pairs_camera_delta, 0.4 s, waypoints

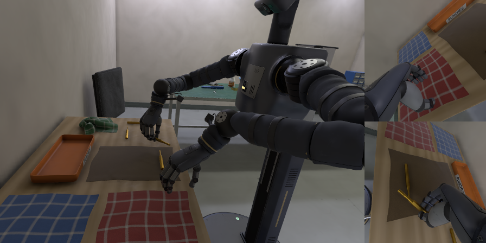R -121 69 964, 2 86 50, -48 45 -75, 8, tips 16 34 124, 21 58 125, 4 56 125, -13 53 122, -28 53 109. L -5 177 622, -10 93 36, 98 3 18, 52, tips 15 -14 124, 21 -81 125, 4 -81 125, -12 -81 122, -27 -83 109. Base. Camera 1279, 9 -93 -36

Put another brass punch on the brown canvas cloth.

R: position x=+6 y=+20 z=-50 rotation rx=+3.7 ry=+26.9 rz=+2.4 grip=-8 thumb thumb_x=+1 thumb_y=+19 thumb_z=-7 index index_x=-1 index_y=-11 index_z=-4 middle middle_x=+0 middle_y=-4 middle_z=-2 ring ring_x=+1 ring_y=-3 ring_z=-1 little little_x=+0 little_y=+0 little_z=+0 | L: grip=-1 thumb thumb_x=+0 thumb_y=+0 thumb_z=+0 index index_x=+0 index_y=+1 index_z=-1 middle middle_x=+0 middle_y=+0 middle_z=+0 ring ring_x=+0 ring_y=+0 ring_z=+0
